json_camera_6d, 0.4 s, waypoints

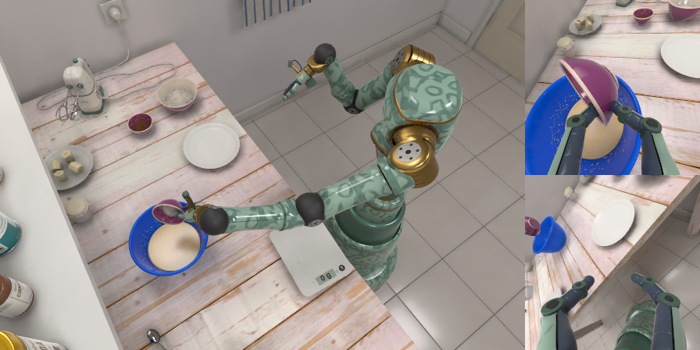R 74 -259 1159, -67 62 41, 7 -49 87, 36, tips 0 -24 96, 0 23 97. L -211 91 955, -59 -8 81, 73 -47 49, 0, tips 0 2 94, 0 -5 97. Camera 1049, 0 -51 -86
{"right": {"position": [0.074, -0.259, 1.159], "rotation": [-0.737, -0.613, -0.285, 0.073, -0.491, 0.868], "gripper": 0.036, "thumb": [0.000, -0.024, 0.096], "index": [0.000, 0.023, 0.097]}, "left": {"position": [-0.211, 0.091, 0.955], "rotation": [-0.343, -0.878, -0.334, 0.735, -0.472, 0.487], "gripper": 0.000, "thumb": [0.000, 0.002, 0.094], "index": [0.000, -0.005, 0.097]}}

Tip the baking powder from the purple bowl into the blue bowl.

{"right": {"position": [0.074, -0.259, 1.159], "rotation": [-0.736, -0.613, -0.285, 0.073, -0.491, 0.868], "gripper": 0.036, "thumb": [0.000, -0.023, 0.096], "index": [0.000, 0.023, 0.096]}, "left": {"position": [-0.211, 0.097, 0.951], "rotation": [-0.295, -0.748, -0.595, 0.658, -0.611, 0.441], "gripper": 0.000, "thumb": [0.000, -0.019, 0.078], "index": [0.000, 0.031, 0.046]}}
